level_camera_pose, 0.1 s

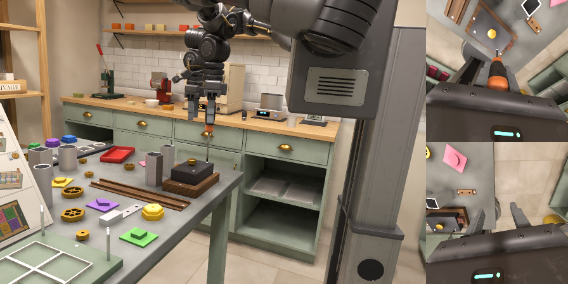R -64 206 1234, 0 100 0, 20 0 98, 56. L 3 171 994, 0 100 0, -2 0 100, 29. Base. Camera 388, 2 24 97, 100 -7 0
R484551559500600500520500598056 L501543498500600500498500600029 B500500500

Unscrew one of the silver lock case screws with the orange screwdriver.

R484552559 L501543499500600500447500585000
